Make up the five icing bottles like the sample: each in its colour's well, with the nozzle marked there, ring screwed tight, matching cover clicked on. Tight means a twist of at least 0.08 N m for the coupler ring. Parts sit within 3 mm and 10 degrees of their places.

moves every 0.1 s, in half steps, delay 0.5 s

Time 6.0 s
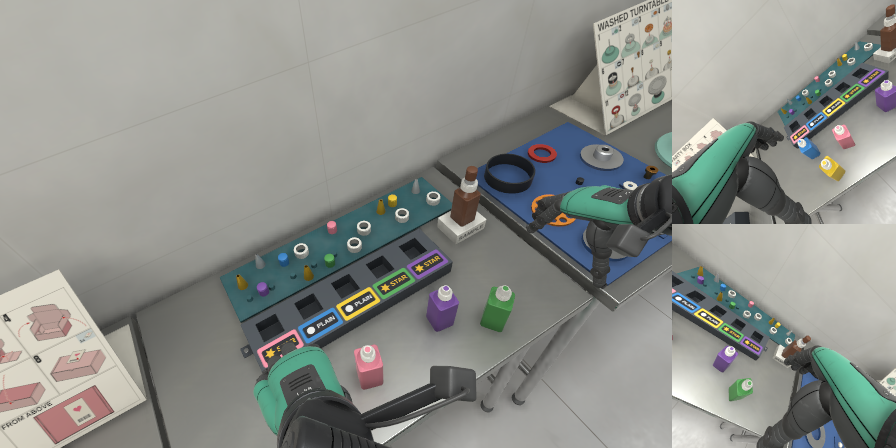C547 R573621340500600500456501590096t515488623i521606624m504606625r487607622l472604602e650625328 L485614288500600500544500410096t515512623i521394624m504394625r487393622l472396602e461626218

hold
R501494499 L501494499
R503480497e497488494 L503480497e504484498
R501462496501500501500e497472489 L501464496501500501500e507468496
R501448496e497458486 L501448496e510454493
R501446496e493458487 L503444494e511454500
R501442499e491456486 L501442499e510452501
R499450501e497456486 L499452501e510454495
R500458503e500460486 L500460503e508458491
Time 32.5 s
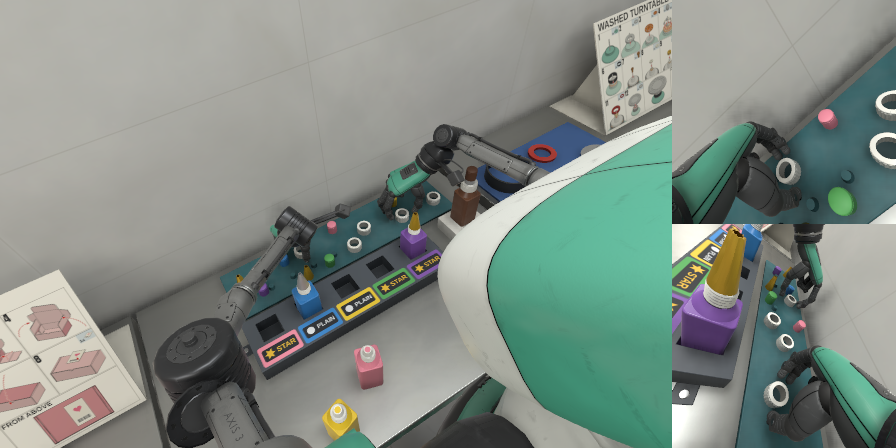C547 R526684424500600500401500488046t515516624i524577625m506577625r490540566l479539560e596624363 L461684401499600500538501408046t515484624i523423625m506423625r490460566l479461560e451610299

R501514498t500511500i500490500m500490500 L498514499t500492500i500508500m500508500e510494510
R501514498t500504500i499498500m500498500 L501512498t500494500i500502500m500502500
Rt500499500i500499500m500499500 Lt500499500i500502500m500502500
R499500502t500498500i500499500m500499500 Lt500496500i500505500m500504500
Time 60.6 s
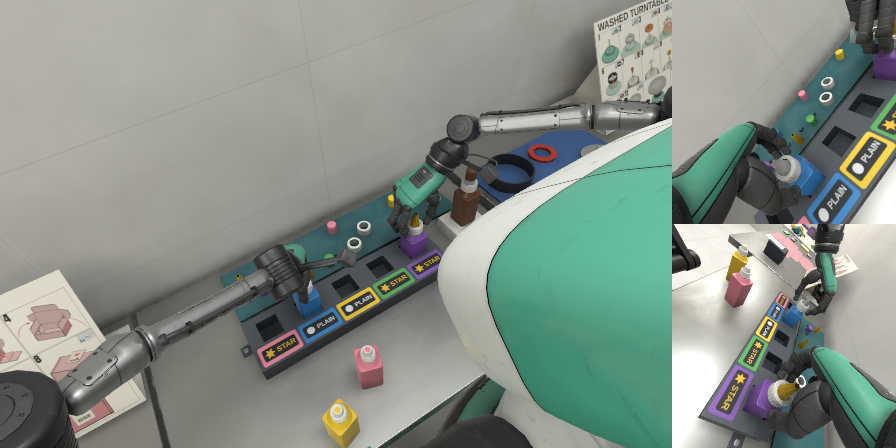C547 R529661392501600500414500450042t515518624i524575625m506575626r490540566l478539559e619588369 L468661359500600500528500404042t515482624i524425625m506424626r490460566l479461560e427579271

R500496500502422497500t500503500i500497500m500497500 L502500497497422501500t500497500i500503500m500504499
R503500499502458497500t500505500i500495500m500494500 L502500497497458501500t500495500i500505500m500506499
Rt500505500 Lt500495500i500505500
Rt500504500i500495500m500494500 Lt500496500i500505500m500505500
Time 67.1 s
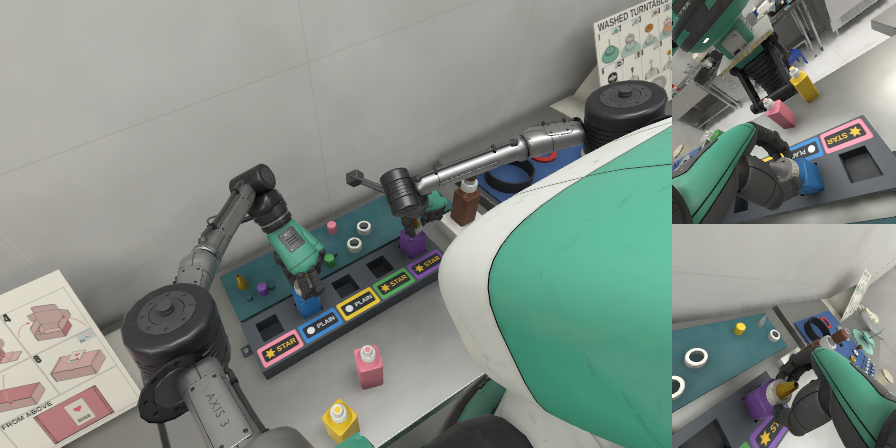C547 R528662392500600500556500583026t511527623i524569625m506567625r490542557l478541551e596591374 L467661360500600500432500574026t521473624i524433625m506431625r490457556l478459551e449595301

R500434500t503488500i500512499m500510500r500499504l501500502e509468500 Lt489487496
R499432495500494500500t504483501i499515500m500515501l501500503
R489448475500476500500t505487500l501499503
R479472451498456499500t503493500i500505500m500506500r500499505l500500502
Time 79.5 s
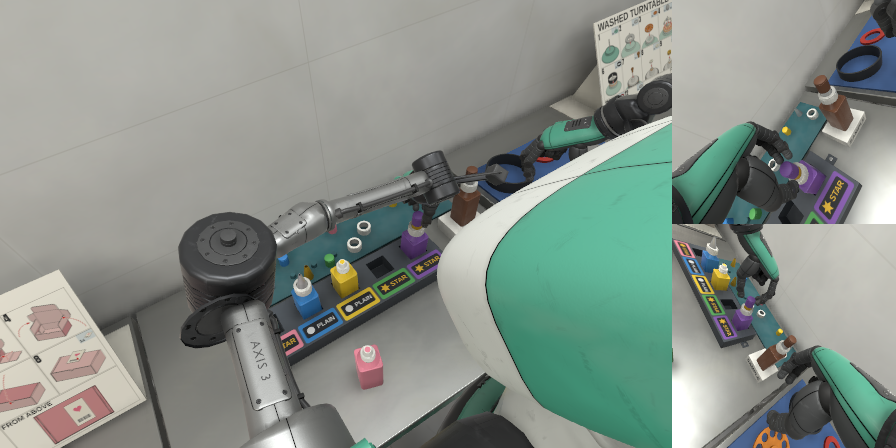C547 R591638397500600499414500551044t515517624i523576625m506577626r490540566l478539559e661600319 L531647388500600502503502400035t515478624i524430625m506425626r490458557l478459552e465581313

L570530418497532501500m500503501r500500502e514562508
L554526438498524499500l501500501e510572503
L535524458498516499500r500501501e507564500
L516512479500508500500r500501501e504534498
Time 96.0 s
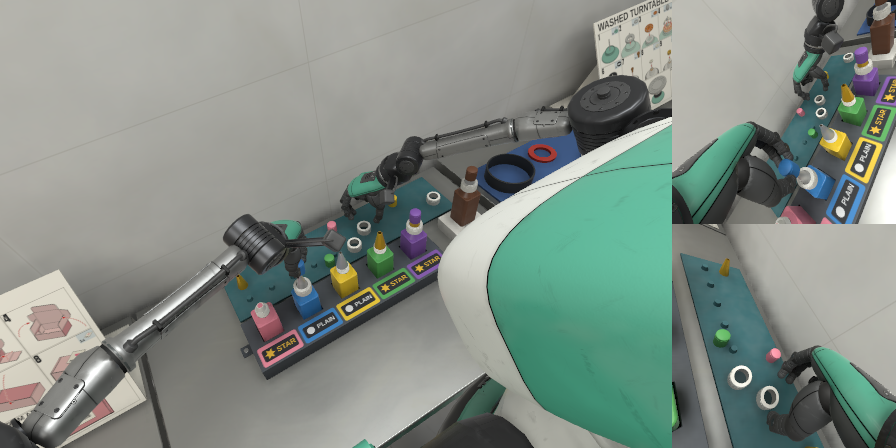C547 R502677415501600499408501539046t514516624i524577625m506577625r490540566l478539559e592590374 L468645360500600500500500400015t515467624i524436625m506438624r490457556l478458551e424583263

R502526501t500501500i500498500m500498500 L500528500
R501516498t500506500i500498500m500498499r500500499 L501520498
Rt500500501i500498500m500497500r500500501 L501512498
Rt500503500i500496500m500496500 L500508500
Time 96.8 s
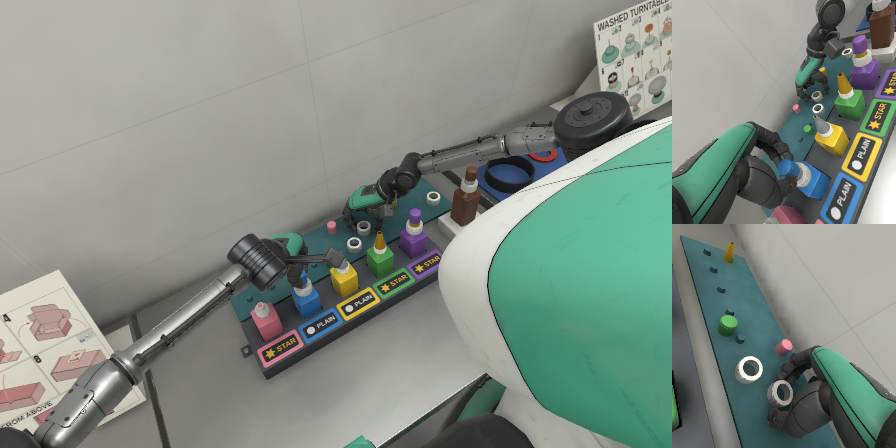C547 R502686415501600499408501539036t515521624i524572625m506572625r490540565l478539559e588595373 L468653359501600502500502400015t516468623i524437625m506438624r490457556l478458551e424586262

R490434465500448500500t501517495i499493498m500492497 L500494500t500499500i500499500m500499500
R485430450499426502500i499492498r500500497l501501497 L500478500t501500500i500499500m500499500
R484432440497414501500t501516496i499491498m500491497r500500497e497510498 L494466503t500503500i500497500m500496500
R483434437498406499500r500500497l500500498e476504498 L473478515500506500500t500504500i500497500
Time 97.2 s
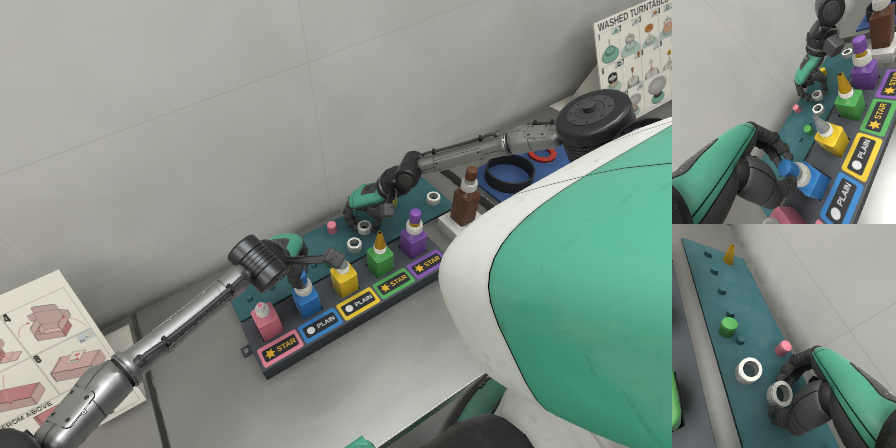C547 R502684415501600500408501539030t515523625i524569625m506568625r490540567l478539559e589594374 L468653359501600502500502400016t515469623i524437625m506438624r490457556l478458551e424587262

R479438435500404500500r500500497l500500498e454500499 L447504528500510500500i500498500
R479444435497406501500r500500497l500500498e442498497 L422534540497514501500i500499500m500498500r500501502l500501502
R479444435497406501500e430492494 L406554548499518502500t500502500i500499500m500498501r500500504l500501503
R481448436498406499500r500501497l500501498e421488489 L399566553499518502500i500498500r500501504
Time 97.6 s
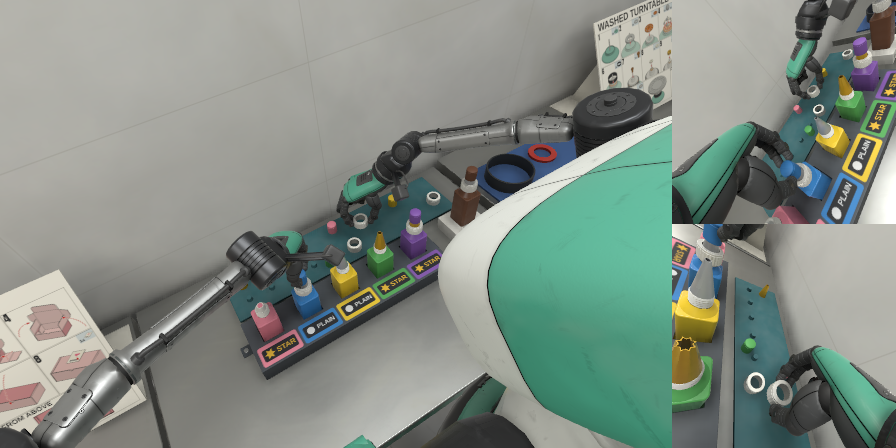C547 R500671408500600500400500501028t515526624i524569625m506568625r490540563l479540557e594594374 L467650359501600502500502400020t516470623i524435625m506436624r490457556l478458551e424586262

R482452435498406499500e412486484 L399570553502518501500t500502501m501498501r500503504l501502505
R480454434498406499500e406484479 L404574551502518501500r500503504l501501504
R479458435498406499500r499501498l500501498e404482470 L413572547501516503500r500502504l501501504
R482468439499410497500 L434562536501512503500r500500502
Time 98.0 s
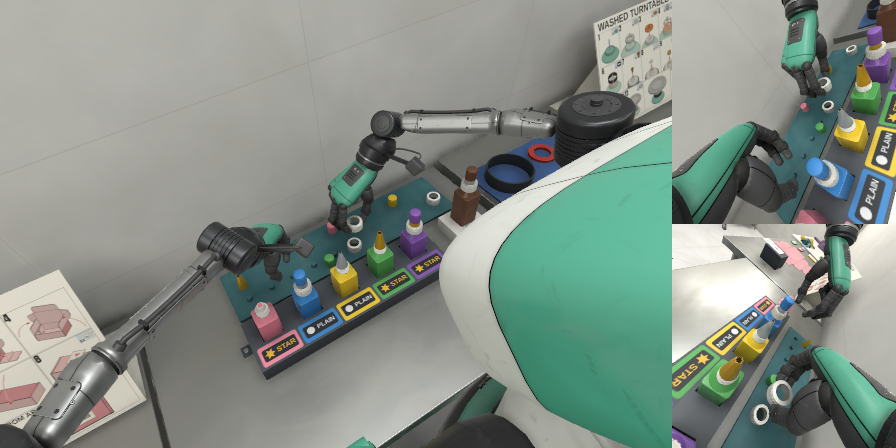C547 R496659395500600500420500440027t515525624i524568625m506567625r490540560l479540554e586594373 L455652365501600501492501400026t515474623i524432625m506432624r490457557l478459552e424585263

R486476444501418498500 L457544524501508503500r500500502
R489494455500438500500 L478524510502504501500r500500502l500500501
R493508468498458499500
R497512485499478497500 Lr500499501
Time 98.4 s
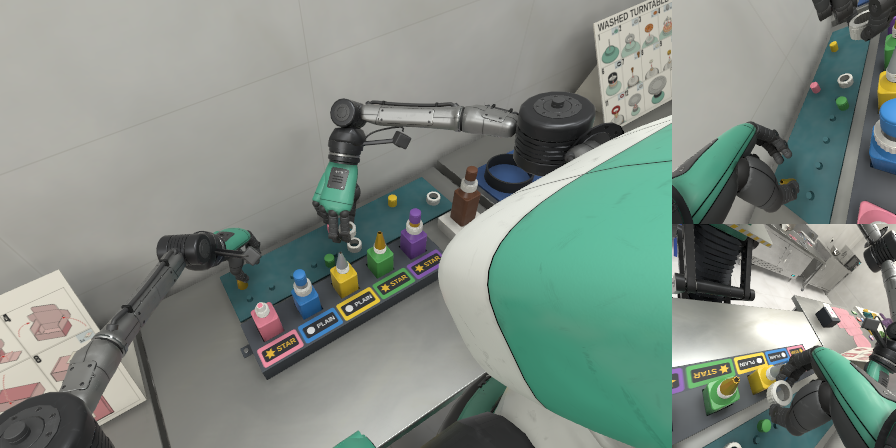C547 R492649382499600500474500404027t515525624i524568625m506567625r490541557l479541552e570591371 L435667376500600500479500402031t515476624i524430625m506430625r490460563l479461557e427592271

hold
hold
hold
hold
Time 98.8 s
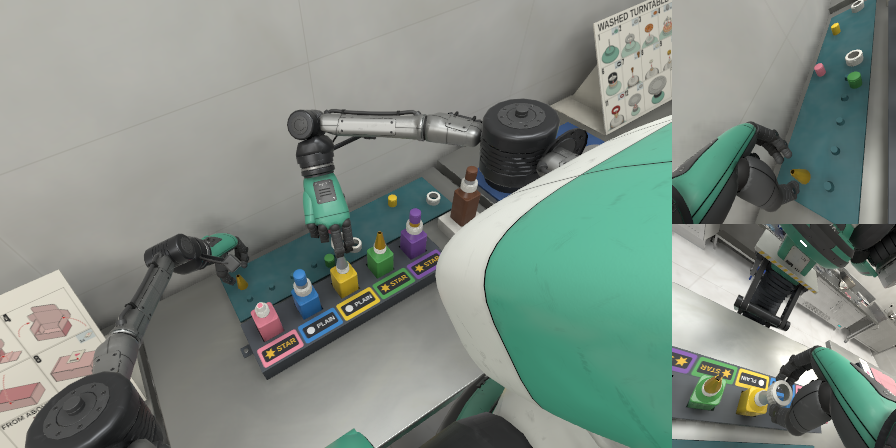C547 R489646372499600500524500403027t515525624i524568625m506567625r490542556l478542551e556589365 L427675380499600500474500403031t515476624i524430625m507430625r490460565l479461559e432601279

R499504497 L501510498
R499512497499500497500 L499524497
R499528497 L501538498
R500540500 L500544500t500497500i500501500m500502500
R500546500 L500538500t500492500i500507500m500508500
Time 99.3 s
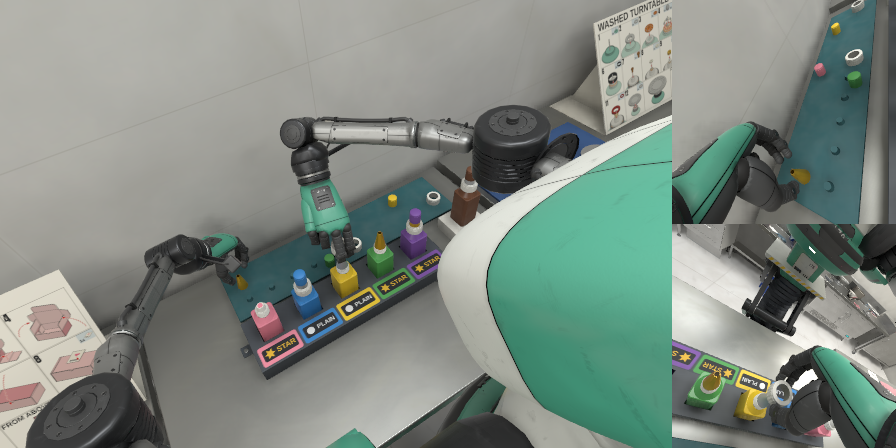C547 R489647371501600499530499405027t515525624i524568625m506567625r490542556l478542551e553590363 L427675380499600500474500403031t515476624i524430625m507430625r490460566l479461560e432601279

R500542500 L501528498t500488500i500510500m500512500
R500532500 L499514497t500493500i500511500
R500522500500504500500 Lt500496500i500504500
R500512500500528500500e525500517 Lt500498499i499499500m500502499
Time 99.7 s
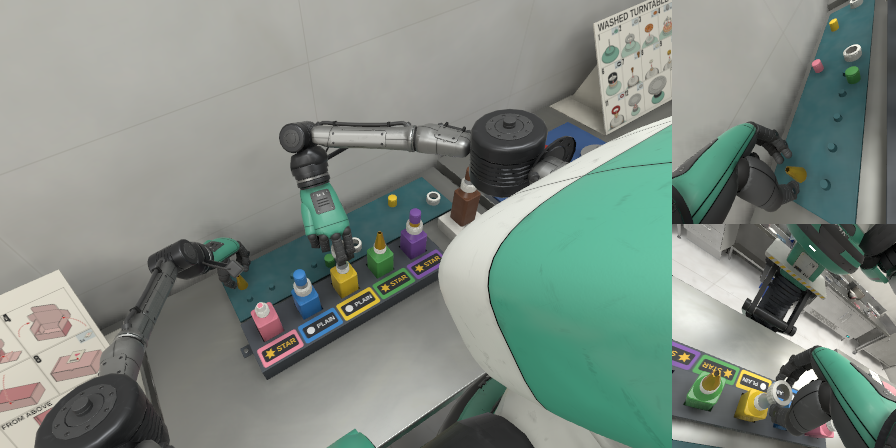C547 R489649370502600499530499405027t515525624i524568625m506567625r490542556l478542551e551591362 L427679380499600500474500403031t515476624i524430625m507430625r490460566l479461560e433603279

R500504500502556501500e559496538 L500502500t501491497i499501499m499504498r500500499l500500499
R503504502503588499500 Lt501485495i499505498m499507496r500500497l500500497
R502504501502612501500e626500554 L500496500t501482494i499508498m499510496l501500497
R504504500502626501500 L500476500r500500497
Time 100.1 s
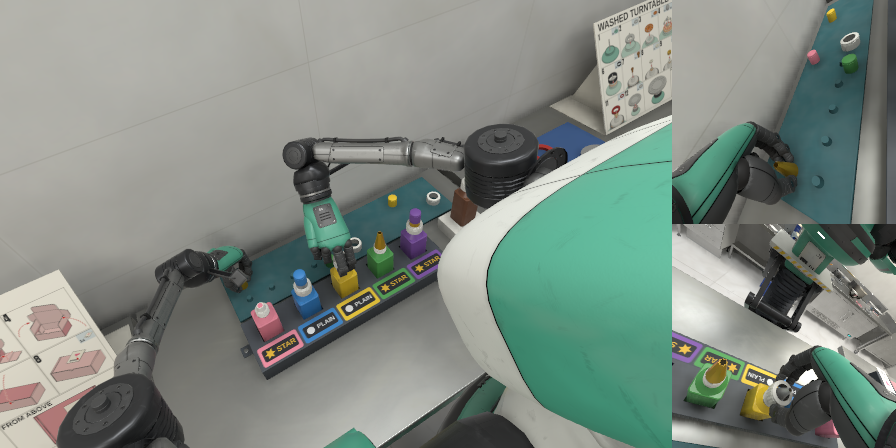C547 R489658371502600499530498405027t515525624i524568625m506567625r490542556l478542551e550596360 L427685380499600500474500403014t515468625i524439625m507439626r490460566l479461560e435607281

R503502499502626501500e628482534 L502452497r500500497l501499498
R503502499499614502500 L513438482500498500500i498507497l501500498e469452469
R501502498501602503500e574452512 L524434463498494499500t502485495r500500497l500500498
R502502497501592503500 L531436451498492499500r500500497l500500498
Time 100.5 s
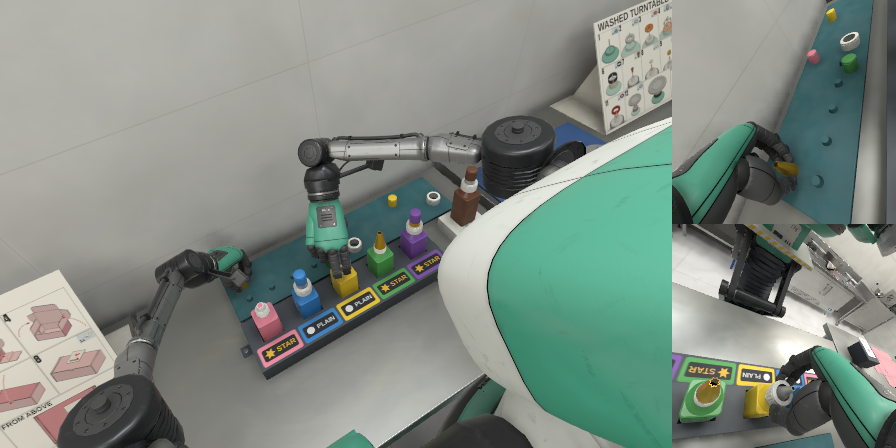C547 R489659370502600500496500400027t515525624i524568625m506567625r490542556l478542551e560596366 L427685379499600500474500403013t516467624i524439625m506439625r490460565l479461558e435607281

R502502497502580501500e522430501 L533444450500492500500
R502502497500570500500 L533450450500494500500r500499497l500499498
R502504497500566500500e499458497 L533452450498494499500
R502504497500566500500 L534454448498494499500
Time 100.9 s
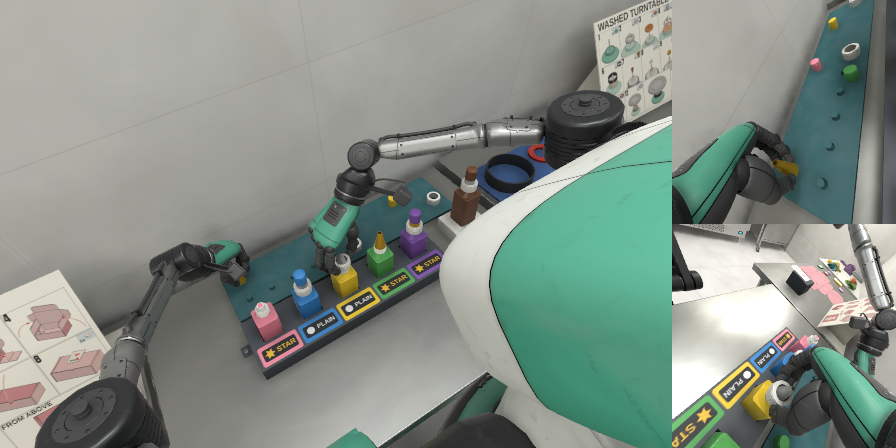C547 R489660371503600500422502437027t515525624i524568625m506567625r490542556l478542551e584592373 L428677378499600501475500403011t515466624i524440625m506439626r490460561l479460555e432602277

R503504499500570500500 L537456447498492499500r499499499l500499499
R501504498502572501500 L539458444498492499500
R501502498502578501500 L537462443498492499500
R501504498501596498500e453524498 L535474446498492499500r500498499
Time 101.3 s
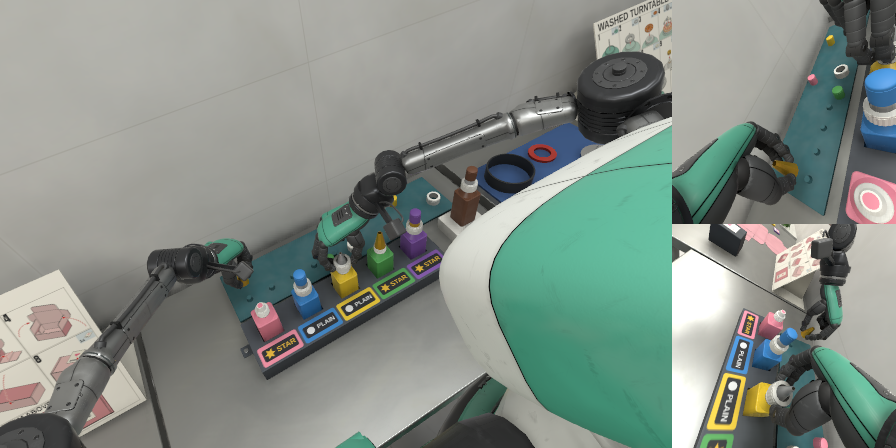C547 R489660370502600500401502490027t515525624i524568625m506567625r490542556l478542551e590579374 L435666368498600501480501402011t515466624i524440625m506439626r491460558l479460553e425592265

R498504499501614498500 L530486455498494499500
R498504499503624499500e402524486 L519496471
R498502499503626499500
R498502499501628498500e393532469 L500500500500500500500
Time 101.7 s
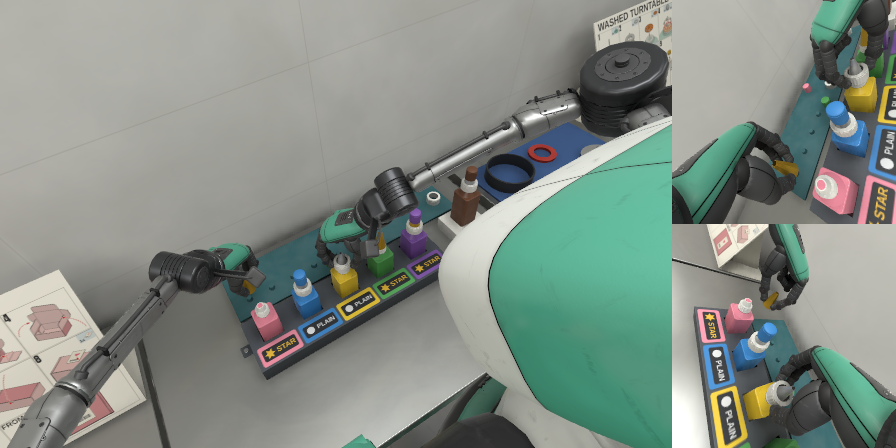C547 R490660370501600499407502537027t514525624i524568625m506567625r490542556l478542551e590578374 L442657358499600501485500401011t515466624i524440625m506439626r490458557l478459552e423587254

R498504499501624498500 L499500502
R499504497501604498500
R502504497499580497500
R501502498499546497500e467514481
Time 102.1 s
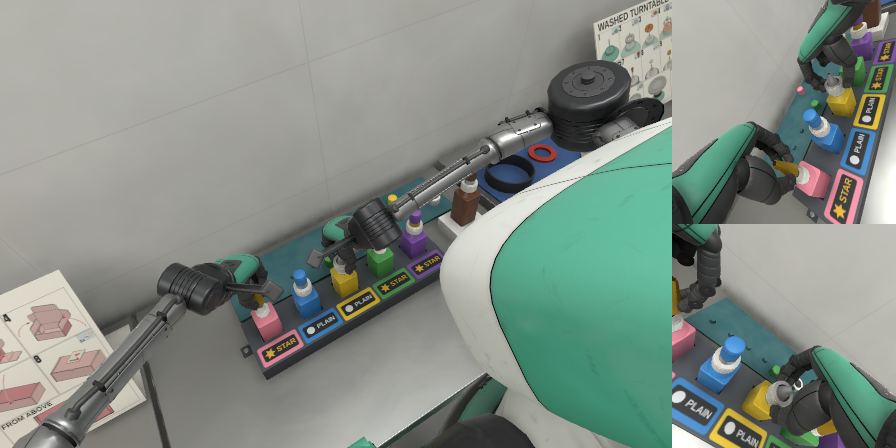C547 R490660370500600499457501590027t514525624i524568625m506567625r490542556l478542551e578583373 L448653348499600500489500401011t515466624i524440625m506439626r490457556l478459551e422586246

hold
R500502500
hold
Rt502513497i499494498m500494498r500501500
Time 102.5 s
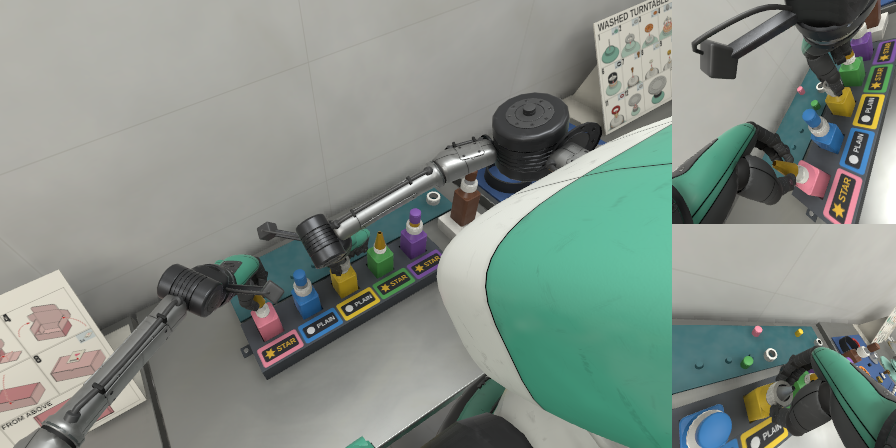C547 R489660371499600500538500593027t514525624i524568625m506567625r490542556l478542551e560590367 L448653348499600500490500401011t515466624i524440625m506439626r490457556l478459551e422586245

Rt501504499i500498499m500498499 L498506499503500502500
R500502500500494500500t500499500i500501500m500501500r500499500 L498512499507500504500
R500502500500472500500t500499500i500501500m500501500r500499500 L499518497
R500502500498444499500t500498500i500502500m500502500 L501522498t501489497i499505499m500507497
R502500501498412499500t500498500i500502500m500502500e559468529 L500520500t500496499i500502500m500503499
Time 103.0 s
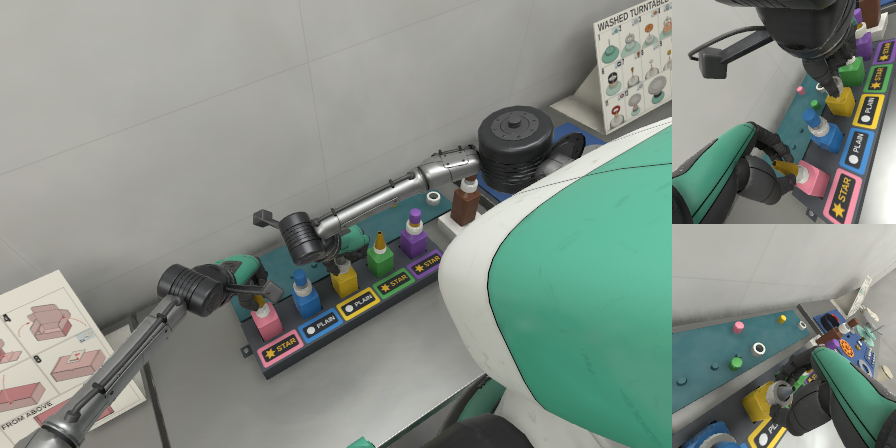C547 R489660370500600500556500583027t514525624i524568625m506567625r490542556l478542551e556592364 L448653348499600500489500401011t515466624i524440625m506439626r490457556l478459551e422586245

R503498499500390500500t500495500i500505500m500506500r500500501l500499501 L502514501t500501500i500499500m500499500
R503498499499378502500m500506500r500499504e594460533 L500506500t500501500
R504500498499374502500m500504500r500501505l500499504 L500504500t500501500i500498500m500498500e500494504
R503498499499374502500t501499500r500499506l500499503 Lt500502500i500498500m500497500e500492504
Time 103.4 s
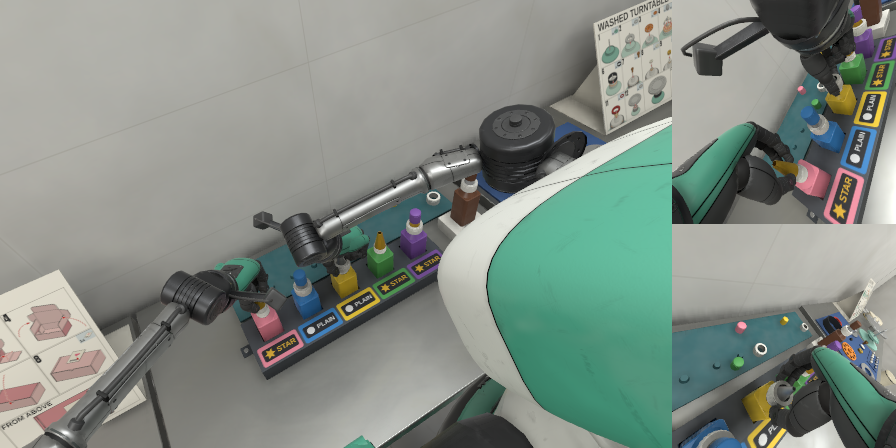C547 R489660370500600500549500587031t514523624i524569625m506569625r490541556l478542551e557591365 L448655348497600503489503401011t515466624i524440625m506439626r490457556l478459551e422587244

R502496501499378502500l501498506 L500498500
R502498501499394502500r500498504l501499504e564480504 L500490500t500508500i500492500m500492500r500502502l500501502
R502498501499414502500r500500502l501499504e529464498 L500476500t500511500i500489500m500489500r500501504l501503503
R500498500499426502500r500500502 L500470500i500491500m500491500r500502507l500502505
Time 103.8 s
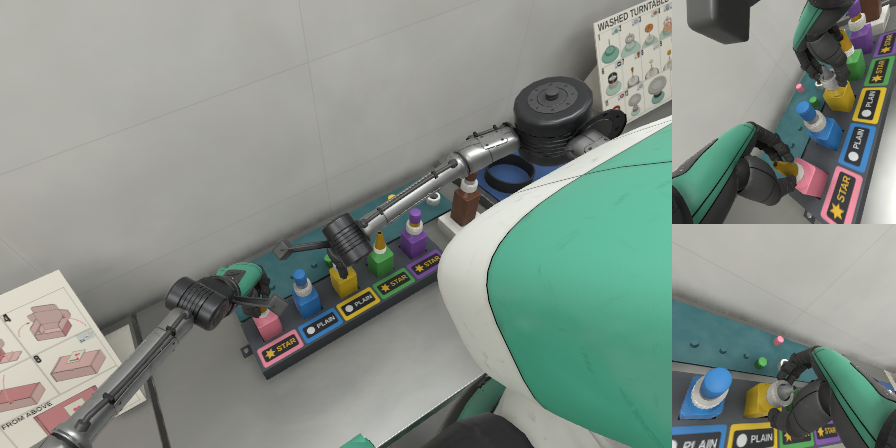C547 R489660370501600500480501598040t514519624i524574625m506574625r490541557l478541551e571585371 L448658348497600503489503401015t515468624i524438625m506438626r490457556l478459551e422588245

R499496502499432502500 L499468497
R498498503499436502500r500500501l500500501e506508501 L500468496r500500504l500500502
R497496505499440502500e518548505 L503466495r500500502l501500502
R500498504499440502500e515580506 L504466493r500500502
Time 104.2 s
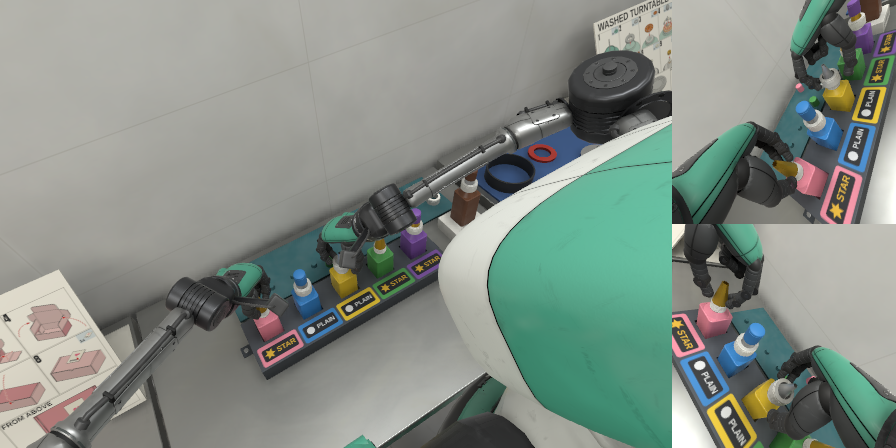C547 R490661370501600499414502551042t515518624i524575625m506575625r490540563l479539557e588580374 L448658348497600503489503401021t514471624i524435625m506434626r490457556l478459552e422587245

R501500503500434500500e509594500 L506464485498504499500l501500502
R500498500500422500500e487600495 L516460461498508499500r500501501l500500502
R500500500500410500500 L521458438498510499500r500501501
R500502500500396500500 L528462419497514498500
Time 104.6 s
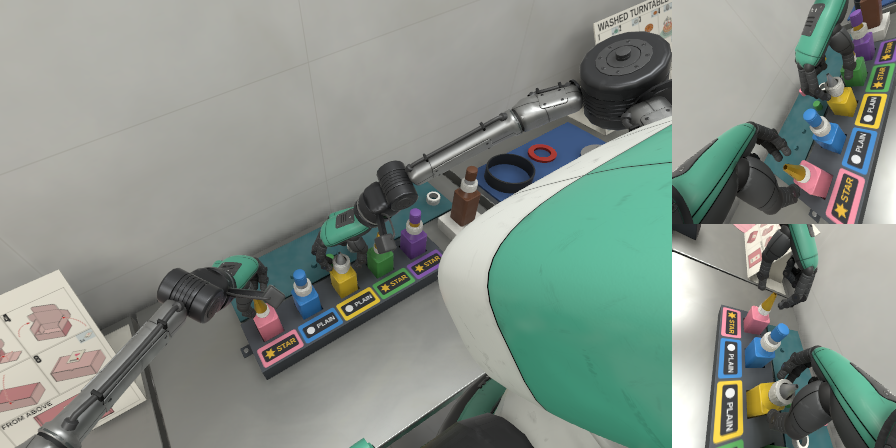C547 R490660370501600500400501504042t515518624i524575625m506575625r490540565l479539559e590575373 L448651348497600504489503401039t514480624i524426625m506425626r490459563l478461556e422585244

R497498501500382500500 L532466408495516497500r500500501
R498500499500374500500 L530480416495516497500
R498498499500374500500e362490456 L523494435497512498500
R498498499501390498500 L515500462
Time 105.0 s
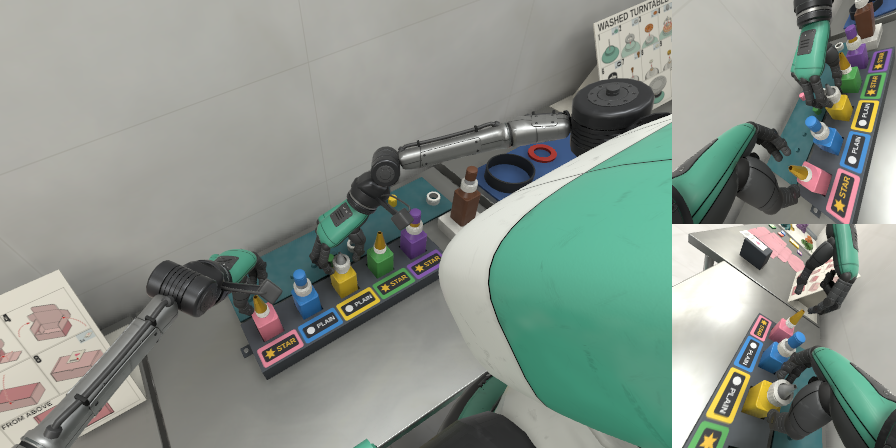C547 R489660371501600500409501458042t515518624i524575625m506575625r490540566l479539560e591593374 L450644344498600503487503401040t514480624i524426625m506425626r490459565l479461559e423583239

R497496501503412499500t500501500 L506502485
R499500502503446499500t500505500i500496500m500496500 L502502497498502499500
hold
Rt500504500i500496500m500496500
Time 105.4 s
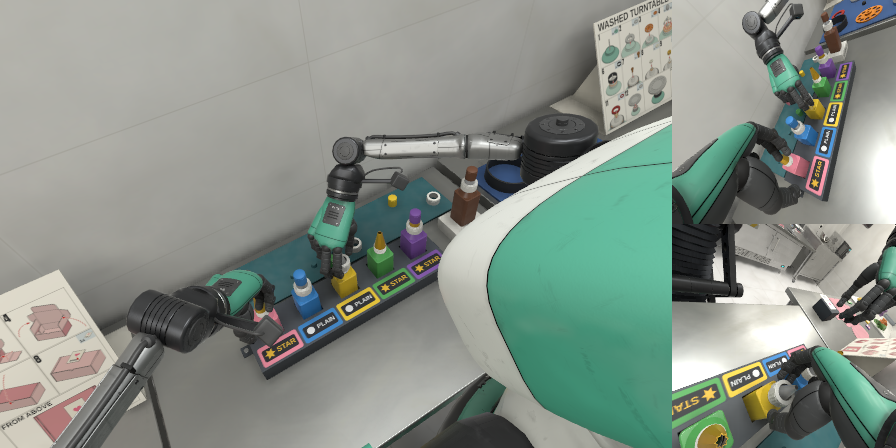C547 R489660371500600499466499406042t515518624i524575625m506575625r490540566l479539560e572600370 L456637327499600501477501403040t514480624i524426625m506425626r490460566l479461560e426585223

Rt500504500i500496500m500496500
R500498500503520499500i500496500m500496500e517494514
R500500500503544499500t500504500i500496500m500496500
R503500502501578498500t500504499i500499500m500499500
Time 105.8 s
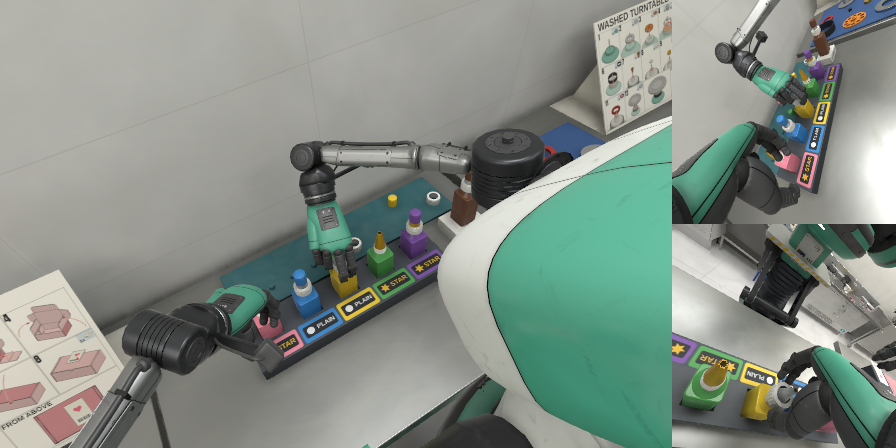C547 R489660370499600498528498404040t515519624i524574625m506575625r490540566l479539560e553598361 L458638322500600501474501403040t514480624i524426625m506425626r490460566l479461560e428585218

R503500502500606500500t501510498i499497499m500497499r500501498l500501498e616506550
R503500502499622502500t502516495i499494498m500494497r500500497l501500497
R502500501499626502500t502515496i499493498m500493497l501501497e632490534
R502500501499620502500t502516496i499491498m500491497r500500497l501501497
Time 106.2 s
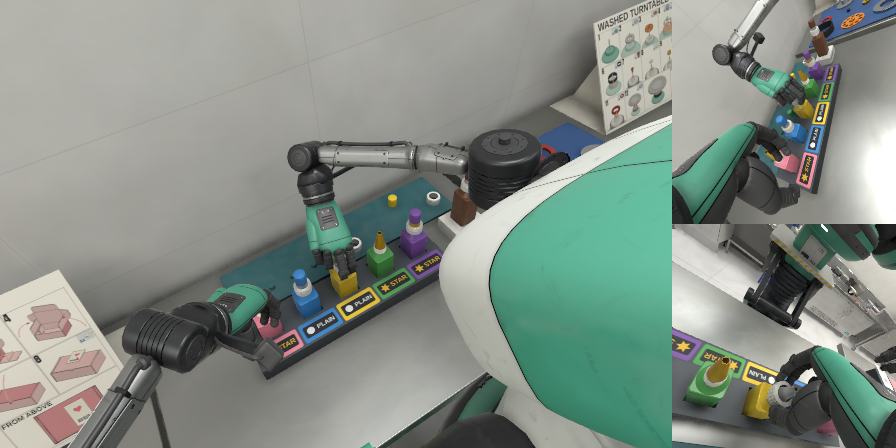C547 R489660370500600499525499403031t515524624i524569625m506570625r490540566l479539560e553597362 L458638322500600500474500403040t514480624i524426625m506425626r490460566l479461560e428585219

R501498498501610503500t502515496r500500497e586448515
R499498497501598503500l500500498e545408510
R500498500501582503500r500500497l500500498e519400504
R502498501500568500500
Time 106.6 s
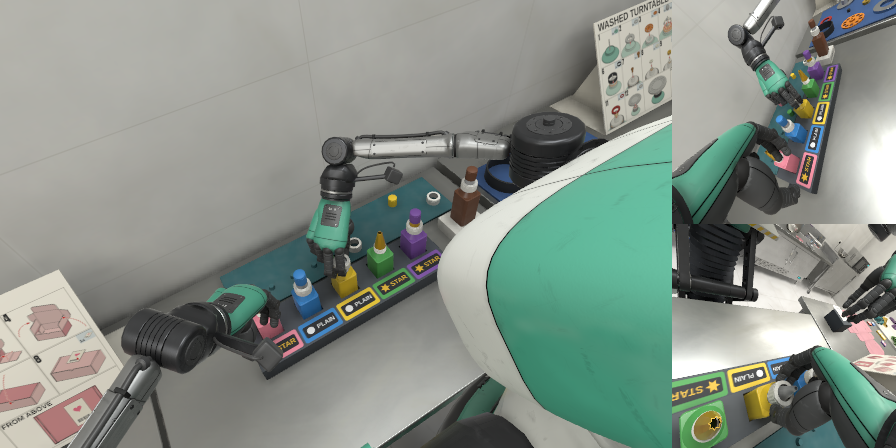C547 R489660371501600500460501408028t515526624i524568625m506569625r490540564l479539558e573598371 L458638322500600500474500403040t514480624i524426625m506425626r490460566l479461560e428585219

R503498499500562500500r500501497l500501498
R500500500500560500500
R501500498500564500500
R500500500500568500500r500501499l500501498
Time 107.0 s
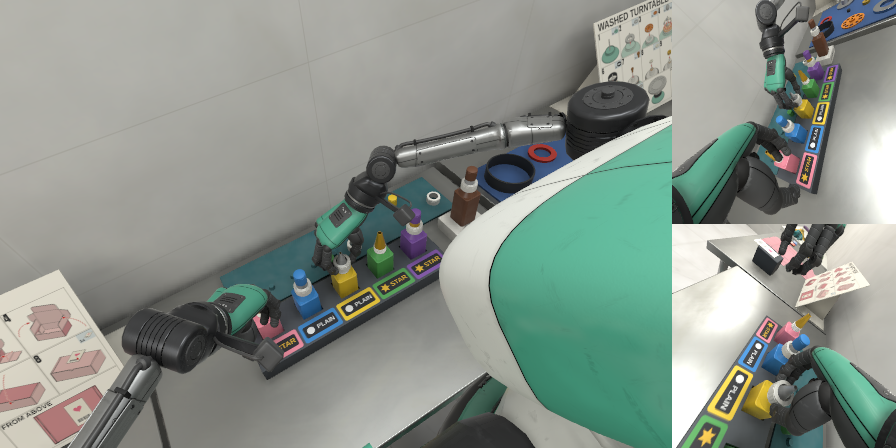C547 R489660370501600500407501464027t515526624i524568625m507569625r490540561l479540555e590588374 L458638322500600500474500403040t514480624i524426625m506425626r490460566l479461560e428585218

R499498502502572501500
R499498502500582500500
R498500499500600500500r499501499e448524498
R498500499500618500500
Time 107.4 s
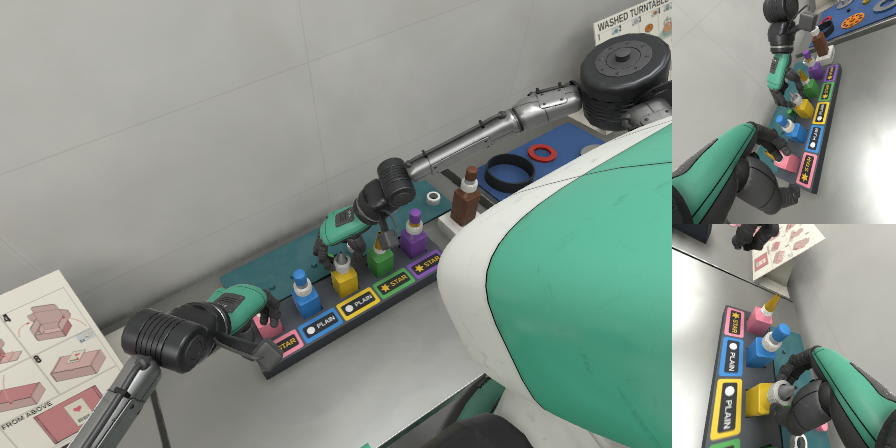C547 R490660371501600500400501509027t515526624i524568625m507569625r490541558l479541552e589574373 L458638322500600500474500403040t514480624i524426625m506425626r490460566l479461560e428585219

R498500499501626498500e400524482
R498500499501628498500
R498500499501626498500e397532467
R501500498501616498500
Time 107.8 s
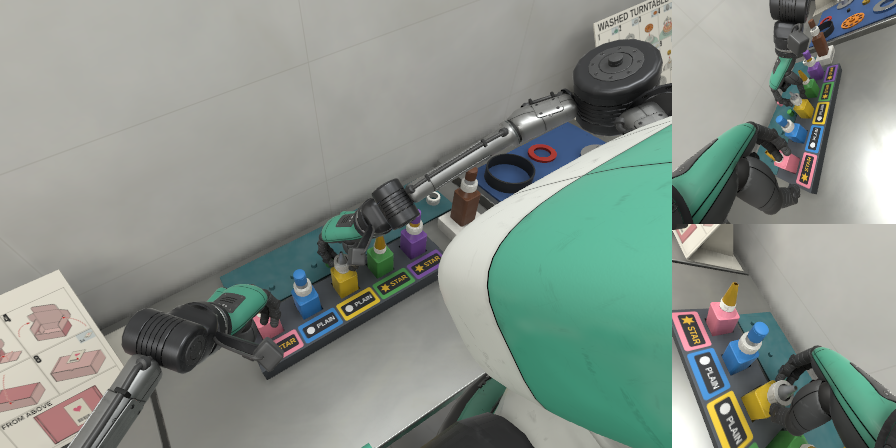C547 R490660371501600499417501556027t515526624i524568625m507569625r490542557l478542551e587577374 L458638322500600500474500403040t514480624i524426625m506425626r490460566l479461560e428585219

R501500498499596497500
R501500498499566497500
R501498498499534497500
hold
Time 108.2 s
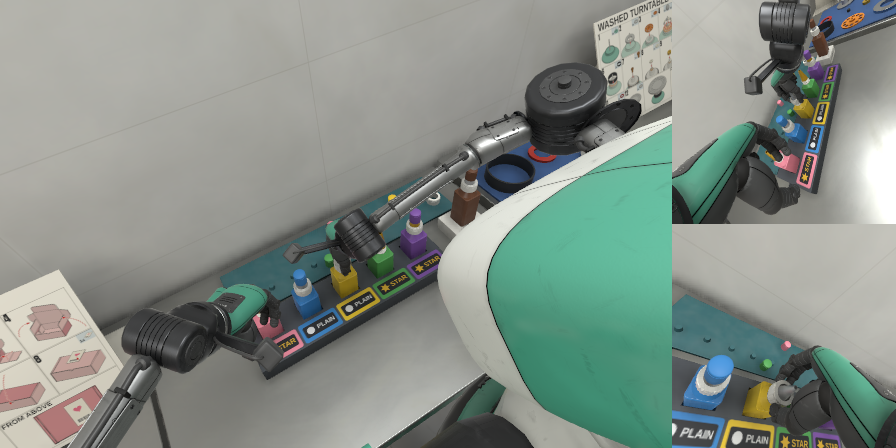C547 R489660371500600499488501599027t515526624i524568625m507569625r490542556l478542551e570583371 L458638322500600500474500403040t514480624i524426625m506425626r490460566l479461560e428585219

hold
R498500499500498500500t501512497i499493498m499493498r500501500
R498498499500492500500t501505499i499498499m500497499
R501498498500470500500t500499500i500501500m500501500r500499500e516482509
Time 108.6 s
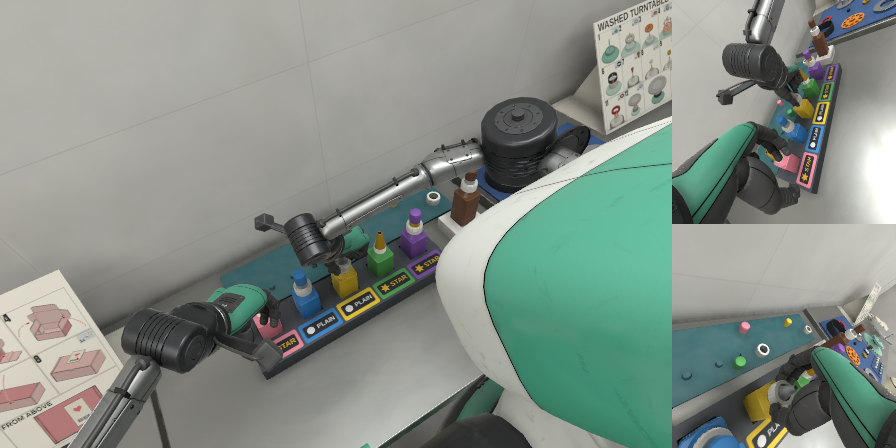C547 R489660371500600500552500585027t515526624i524568625m507569625r490542556l478542551e556590365 L458638322500600500474500403040t514480624i524426625m506425626r490460566l479461560e428585219

R501498498499444502500t500499500r500499500
R502498501499412502500t500499500i500502500m500502500
R503500499500390500500t500498500i500502500m500502500e580464534
R503498499500378500500t500495500i500505500m500505500r500500501l500500501
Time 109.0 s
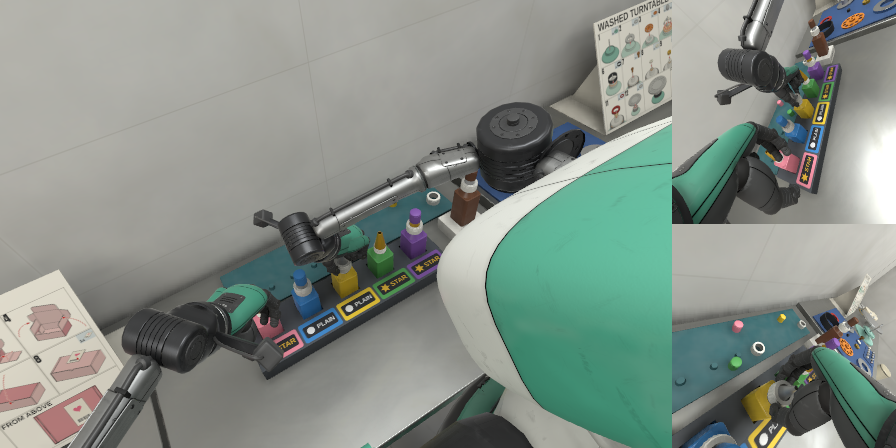C547 R489660370501600500556500583027t515526624i524568625m506569625r490542556l478542551e555590364 L458638322500600500474500403040t514480624i524426625m506425626r490460566l479461560e428585219

R503500499500374500500t499495500m500504500r500500503l500498503e600466527
R503500499499374502500r500499504l501497504
R503498499499378502500i500502500r500499507l500499504e588476511
R502498501499396502500l500500503e558470503
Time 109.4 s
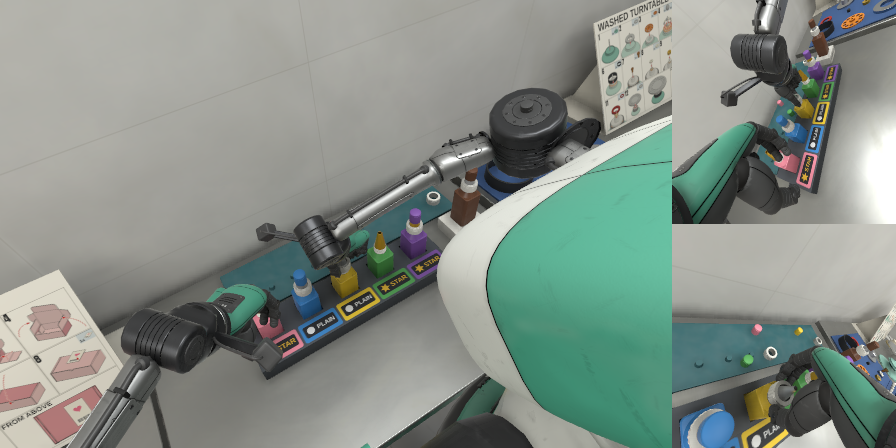C547 R489660370500600499523501597031t516524624i524570625m506571625r490542556l478542551e562586368 L458638322500600500474500403040t514480624i524426625m506425626r490460566l479461560e428585219

R502498501499414502500r500499504l500500502e529466498
R500500500497426501500r500500502l500500502
R498498503499434502500r500500502
R497498505499440502500l501500502
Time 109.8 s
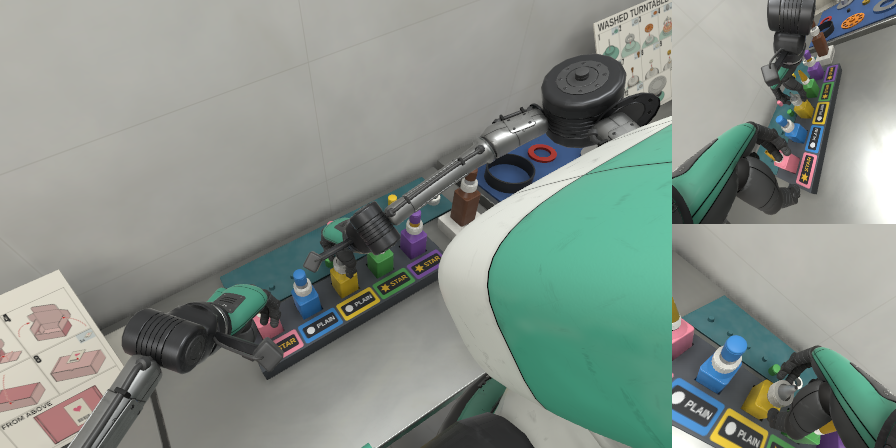C547 R489661370502600500440501580041t515519624i524574625m506575625r490541559l478540553e580580373 L458638322500600500474500403040t514480624i524426625m506425626r490460566l479461560e428585219

R498496503499446502500e513534505
R499498502499446502500e523572508
R502500504499444502500l500500501
R501500503500430500500e502594501
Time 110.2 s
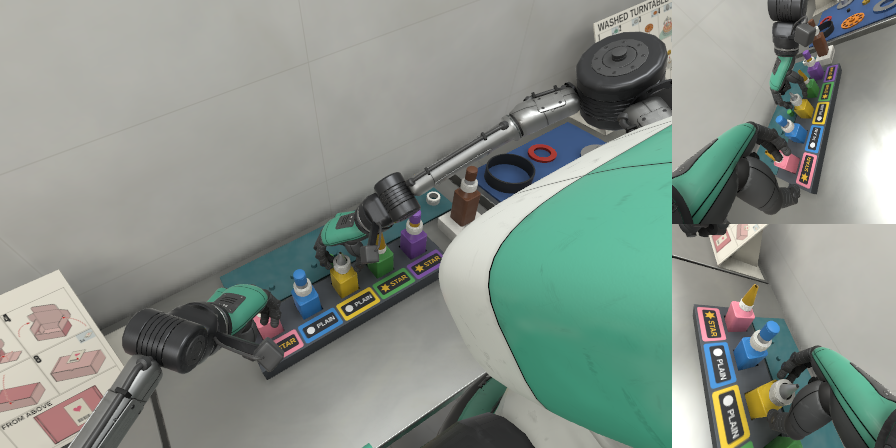C547 R490661370502600500404502527042t515518624i524575625m506575625r490540565l478540557e588573373 L458638322500600500474500403040t514480624i524426625m506425626r490460566l479461560e428585219

R499498502500412500500e476602493
R502502501500398500500
R499500502500386500500
R498500499500378500500
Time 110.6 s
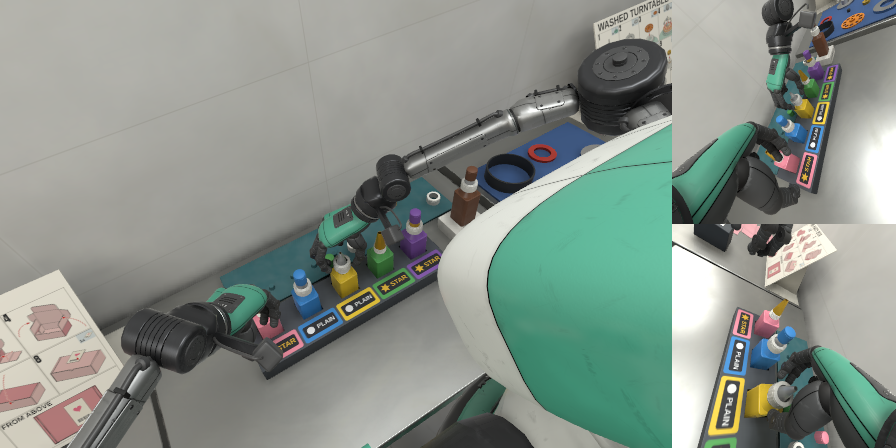C547 R489660370501600500401501487042t515518624i524575625m506575625r490540566l479540558e590579374 L458638322500600500474500403040t514480624i524426625m506425626r490460566l479461560e428585219

R497500498500374500500
R497500498500382500500e367484451
R497498498501402498500
R499496502504432498500t500504500i500496500m500496500
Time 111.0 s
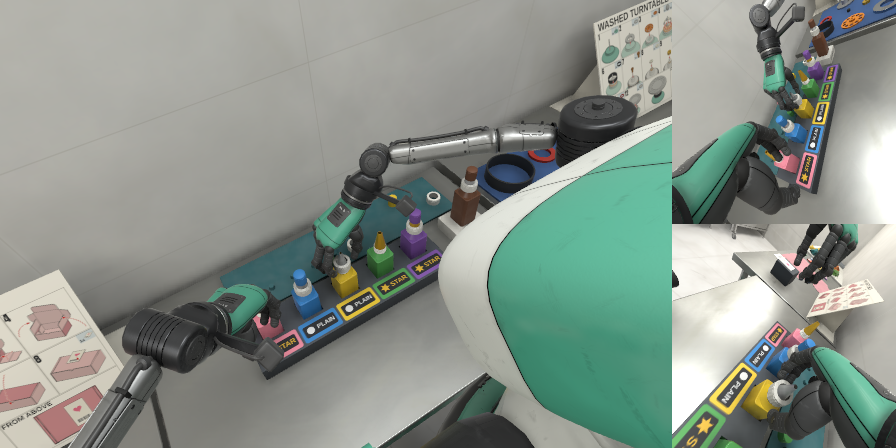C547 R490660371501600500424500435042t515518624i524576625m506575625r490540566l478540559e586597373 L458638322500600500474500403040t514480624i524426625m506425626r490460566l479461560e428585218

R502498501504466498500m500495500
R501498503t500504500i500496500
Rt500503500i500496500m500495500
R499500502503510499500t500503500i500496500m500496500
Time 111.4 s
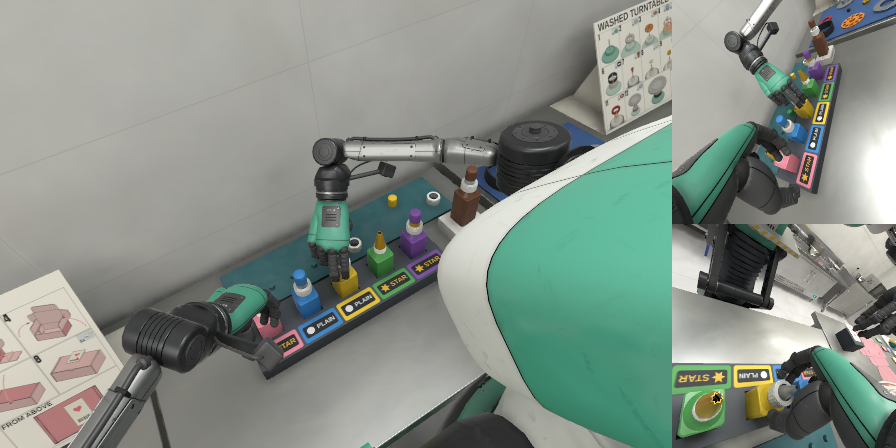C547 R489661370499600498499498400042t515518624i524576625m506575625r490540566l478540559e561599366 L458638322500600500474500403040t514480624i524426625m506425626r490460566l479461560e428585219

R500500500503534499500t500503500i500496500m500499500
R502500501501564498500t500501500i499500500m500499500e569502537
R503500502500596500500t501507499i499498500m500496499r500500499l500500499
R503500502500616500500t501513497i499495499m500493498r500500497l500500497e629500548
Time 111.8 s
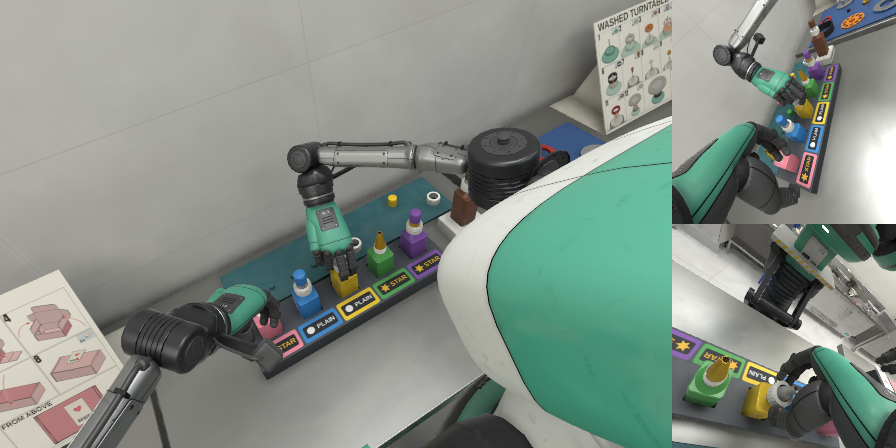C547 R489660370500600499529499404034t515522624i524572625m506571625r490540566l478540559e552597361 L458638322500600500474500403040t514480624i524426625m506425626r490460566l479461560e428585219

R503498502499626502500t502516496i499492498m499491497l501500497
R503498499499622502500r500500497e623482527
R501498498499610502500t501515496i499491498m500490497r500500497l501501498e597466516
R501498498501600503500l500501498e567448511
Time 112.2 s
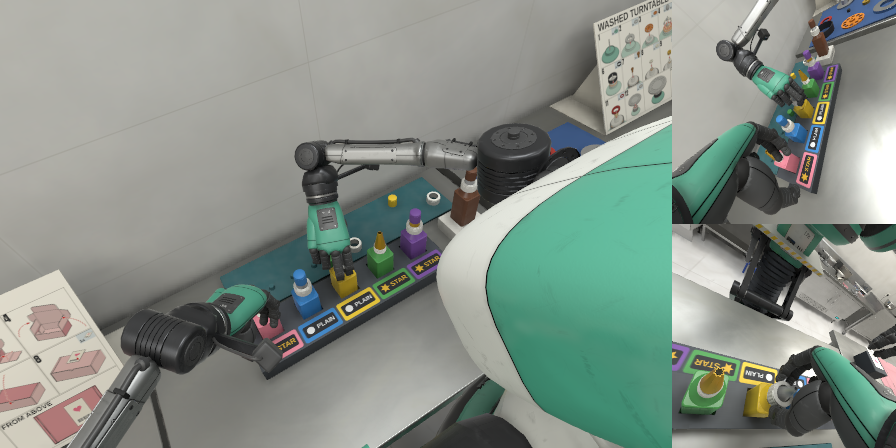C547 R489660370501600500507500400031t515523624i524568625m506569625r490540566l478540559e558597365 L458638322500600500474500403040t514480624i524426625m506425626r490460566l479461560e428585219

R500498500501588503500r500500497l500500498
R501498498501576503500t501516496r500500497l500500498
R500498500499568502500e504440500
R503498499500566500500m499491497r500501497l500501498
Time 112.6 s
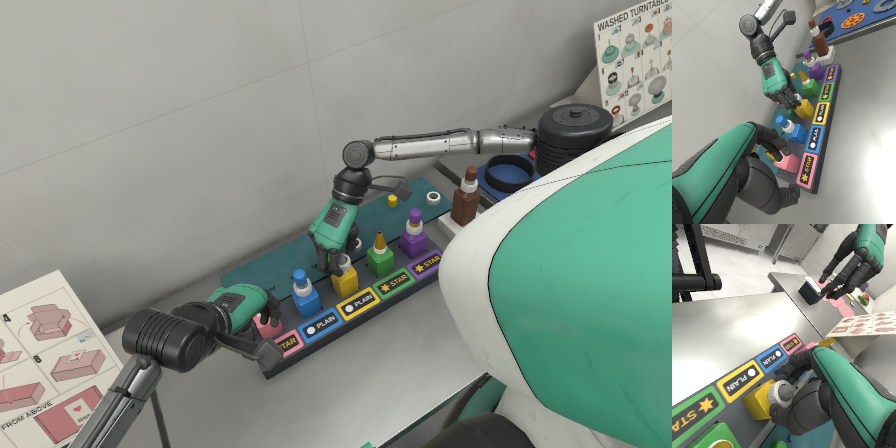C547 R489661371502600500431501427027t515526624i524568625m506568625r490540563l479540556e582596373 L458638322500600500474500403040t514480624i524426625m506425626r490460566l479461560e428585218

R501500498500568500500
R501500498500572500500
R498498499500576500500
R500500500500586500500t502515496i499493498r500501499l500501499e466518499
